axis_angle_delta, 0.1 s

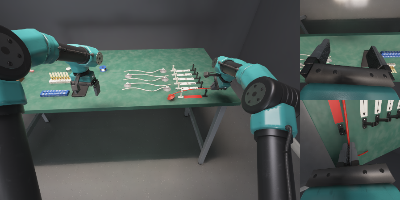R 874 -244 77, 36 25 -90, 89 19 41, 4. L 633 411 159, 0 0 -100, 0 100 0, 94. Camera 53 13 659, 74 11 -66, 15 -99 0

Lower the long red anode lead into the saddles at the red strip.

right position: -0.1 0.0 -0.3; gripper: 0.0
